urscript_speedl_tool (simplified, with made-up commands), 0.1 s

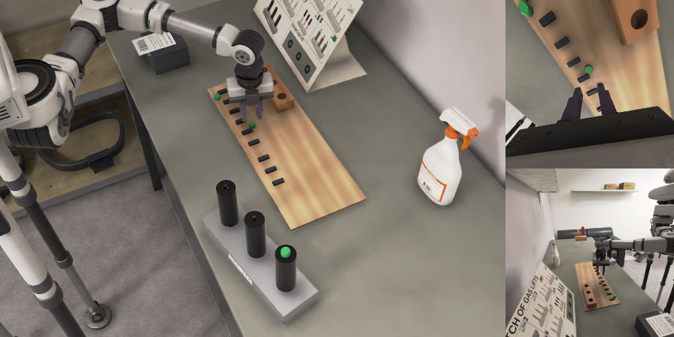R -52 1131 1088, -1 100 0, 99 1 16, 28. Base. Camera 1209, -3 78 63, 100 4 0

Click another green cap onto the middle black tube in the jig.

speedl(in_tool([0.063, 0.000, 0.101, 0.00, 0.00, 0.00]), a=5)
rq_move(189)
set_base([0.000, 0.000, 0.00])
